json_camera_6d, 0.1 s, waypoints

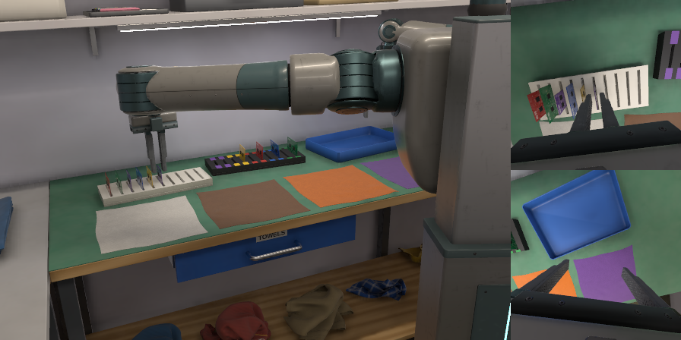R 430 -186 1562, 4 94 34, 100 -3 -5, 128. L -287 -7 1422, 4 94 34, 91 -18 38, 20. Base. Camera 534, -4 -94 -34
{"right": {"position": [0.430, -0.186, 1.562], "rotation": [0.037, -0.341, 0.939, 0.998, -0.026, -0.048], "gripper": 0.128}, "left": {"position": [-0.287, -0.007, 1.422], "rotation": [-0.420, -0.295, 0.859, 0.907, -0.179, 0.382], "gripper": 0.020}, "base": [0.000, 0.000, 0.000]}

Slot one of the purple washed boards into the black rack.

{"right": {"position": [0.430, -0.187, 1.562], "rotation": [0.036, -0.341, 0.939, 0.999, -0.024, -0.048], "gripper": 0.128}, "left": {"position": [-0.287, -0.004, 1.423], "rotation": [-0.414, -0.299, 0.860, 0.909, -0.177, 0.376], "gripper": 0.020}, "base": [0.000, 0.000, 0.000]}
